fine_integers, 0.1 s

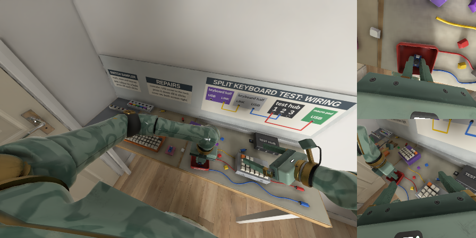R 423 -178 174, 51 64 -58, 78 -62 0, 110. L 391 16 21, -1 0 -100, 9 -100 0, 17. Base. Head 21 47. Camera 117 28 598, 64 24 -73, 36 -93 0
42259,-17772,17382,-22346,-10789,-11585,10951,39128,1644,2144,31380,1407,-209,1693,0,0,0,3634,8207

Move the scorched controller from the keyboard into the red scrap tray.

42261,-17760,17374,-22344,-10788,-11584,10951,39142,1640,1931,31378,1411,-184,898,-1,4,2,3620,8207
